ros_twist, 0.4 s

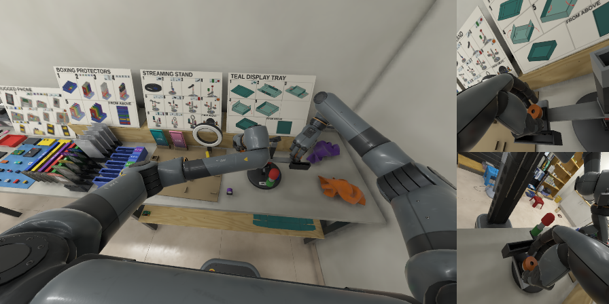R 581 -264 178, 0 0 -100, -67 74 0, 30, tips 17 23 123, 26 70 125, 6 70 125, -13 40 67. L 576 -15 176, 0 0 -100, -90 -44 0, 31, tips 17 -23 124, 26 -71 125, 6 -71 125, -13 -41 66. Head 6 50. Camera 127 8 707, 64 7 -77, 10 -99 0

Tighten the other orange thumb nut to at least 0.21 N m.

right_twist: {linear: {x: -0.001, y: -0.001, z: -0.001}, angular: {x: 0.00, y: -0.01, z: -0.45}}
right_gripper: {position: 0.018}
right_thumb: {thumb_x: 0.001, thumb_y: 0.011, thumb_z: 0.000}
right_index: {index_x: -0.002, index_y: -0.018, index_z: 0.000}
right_middle: {middle_x: 0.000, middle_y: -0.012, middle_z: 0.000}
right_ring: {ring_x: 0.000, ring_y: 0.000, ring_z: 0.000}
left_twist: {linear: {x: -0.001, y: 0.002, z: 0.000}, angular: {x: 0.00, y: 0.00, z: -0.46}}
left_gripper: {position: 0.020}
left_thumb: {thumb_x: 0.000, thumb_y: -0.013, thumb_z: 0.000}
left_index: {index_x: -0.002, index_y: 0.015, index_z: 0.000}
left_middle: {middle_x: 0.000, middle_y: 0.017, middle_z: 0.001}
left_ring: {ring_x: 0.000, ring_y: 0.000, ring_z: 0.000}
head: {pan: 0.00, tilt: 0.00}
